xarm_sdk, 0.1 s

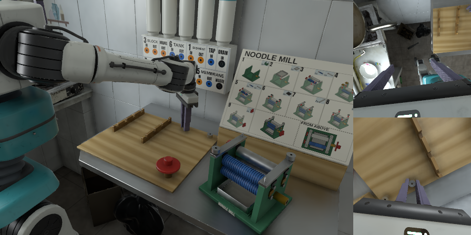R 598 -278 27, -1 0 -100, 65 76 0, 22. L 331 230 406, 0 0 -100, 0 -100 0, 128. Base. Camera -250 -695 578, 77 42 -47, 49 -87 2
right.set_servo_cartesian([597.9, -278.1, 26.7, -179.8, -0.4, 139.7])
right.set_gripper_position(148)
left.set_servo_cartesian([330.7, 230.1, 406.3, 180.0, 0.0, 0.1])
left.set_gripper_position(850)
base.move(0.0, 0.0, 0.0)

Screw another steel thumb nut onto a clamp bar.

right.set_servo_cartesian([597.9, -278.1, 33.7, -179.9, -0.3, 139.6])
right.set_gripper_position(0)
